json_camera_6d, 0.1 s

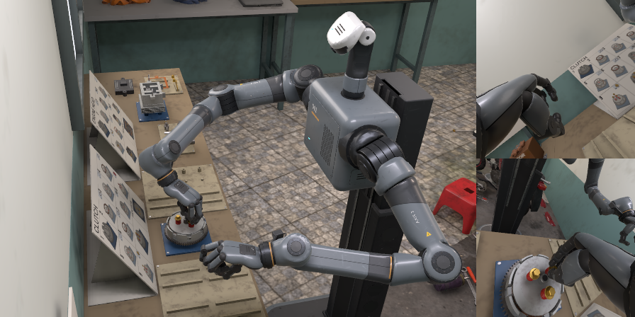R -146 182 1635, 2 85 53, 88 23 -41, 5, tips 17 36 123, 24 56 125, 6 59 125, -13 41 64. L -70 276 1308, -68 63 37, 73 54 42, 13, tips 17 -26 108, 26 -67 110, 6 -44 75, -13 -40 67. Base. Camera 1154, 4 -83 -55
{"right": {"position": [-0.146, 0.182, 1.635], "rotation": [0.467, -0.475, 0.746, 0.884, 0.234, -0.405], "gripper": 0.005, "thumb": [0.017, 0.036, 0.123], "index": [0.024, 0.056, 0.125], "middle": [0.006, 0.059, 0.125], "ring": [-0.013, 0.041, 0.064]}, "left": {"position": [-0.070, 0.276, 1.308], "rotation": [-0.069, -0.558, 0.827, 0.727, 0.539, 0.425], "gripper": 0.013, "thumb": [0.017, -0.026, 0.108], "index": [0.026, -0.067, 0.110], "middle": [0.006, -0.044, 0.075], "ring": [-0.013, -0.040, 0.067]}, "base": [0.000, 0.000, 0.000]}

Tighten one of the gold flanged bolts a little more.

{"right": {"position": [-0.146, 0.183, 1.637], "rotation": [0.674, -0.388, 0.629, 0.739, 0.344, -0.580], "gripper": 0.000, "thumb": [0.018, 0.047, 0.120], "index": [0.023, 0.049, 0.123], "middle": [0.006, 0.051, 0.122], "ring": [-0.013, 0.041, 0.062]}, "left": {"position": [-0.070, 0.276, 1.308], "rotation": [-0.069, -0.557, 0.827, 0.728, 0.539, 0.424], "gripper": 0.013, "thumb": [0.017, -0.026, 0.108], "index": [0.026, -0.067, 0.109], "middle": [0.006, -0.044, 0.075], "ring": [-0.013, -0.040, 0.066]}, "base": [0.000, 0.000, 0.000]}
